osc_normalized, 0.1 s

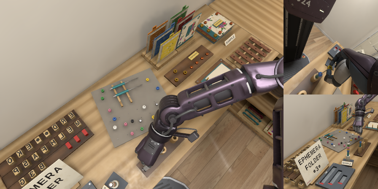R 308 4 145, -9 -2 -100, -52 86 3, 5, tips 15 25 90, 15 48 92, 6 37 57, -8 35 51, -18 34 46. Camera 269 70 737, 39 -18 -90, -37 -93 3

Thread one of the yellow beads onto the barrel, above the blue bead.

[0.001, 0.000, -0.061, 0.000, 0.000, 0.000, 0.94, 0.000, 0.000, 0.000, 0.000, 0.000, 0.000, 0.000, 0.000, 0.000, 0.000, 0.000, 0.000, 0.000, 0.000, 0.000]
